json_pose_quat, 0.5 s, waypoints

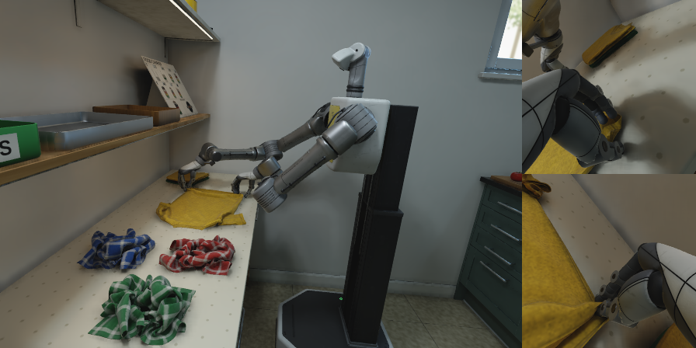R 798 -194 823, 10 2 -99, 87 49 10, 0, tips 17 42 135, 26 54 136, 5 52 136, -11 52 131. L 504 -199 822, 21 -8 -98, -91 34 -22, 34, tips 15 -26 134, 25 -76 135, 7 -76 135, -11 -77 131. Base. Camera 329 1206 1313, 6 -96 -26, -99 -8 7
{"right": {"position": [0.798, -0.194, 0.823], "rotation": [0.038, 0.504, 0.862, 0.034], "gripper": 0.000, "thumb": [0.017, 0.042, 0.135], "index": [0.026, 0.054, 0.136], "middle": [0.005, 0.052, 0.136], "ring": [-0.011, 0.052, 0.131]}, "left": {"position": [0.504, -0.199, 0.822], "rotation": [0.064, -0.566, 0.817, -0.092], "gripper": 0.034, "thumb": [0.015, -0.026, 0.134], "index": [0.025, -0.076, 0.135], "middle": [0.007, -0.076, 0.135], "ring": [-0.011, -0.077, 0.131]}, "base": [0.000, 0.000, 0.000]}

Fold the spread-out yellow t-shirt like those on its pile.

{"right": {"thumb": [0.023, 0.082, 0.114], "index": [0.018, 0.031, 0.123], "middle": [0.005, 0.039, 0.129]}, "left": {"position": [0.507, -0.188, 0.869], "rotation": [0.069, -0.563, 0.818, -0.099], "gripper": 0.045, "thumb": [0.014, -0.020, 0.134], "index": [0.025, -0.080, 0.135], "middle": [0.007, -0.080, 0.135], "ring": [-0.011, -0.081, 0.131]}}
